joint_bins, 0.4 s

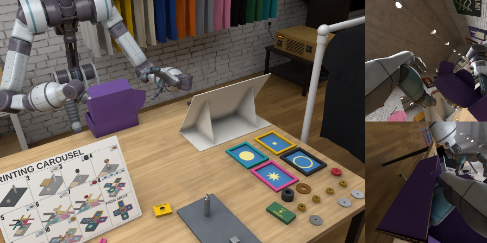R joints 37 31 -37 115 39 -55 -51, 652 -35 23, 63 -1 -78, 9 99 5, 86, tips 20 5 153, 29 111 154, 6 111 154. L joints 38 20 0 84 130 -72 -96, 717 163 203, 40 -89 -21, 14 29 -95, 96, tips 22 0 153, 30 -116 155, 6 -116 155. Torso joints 520. Base. Camera 2092 -444 907, -74 43 -52, 52 85 -4

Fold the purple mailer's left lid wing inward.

128 128 128 128 128 128 128 181 129 128 128 128 128 128 128 128 128 115 125 124 152 124 142 132 226 128 130 128 128 126 128 128 126 128 128 128 128 128
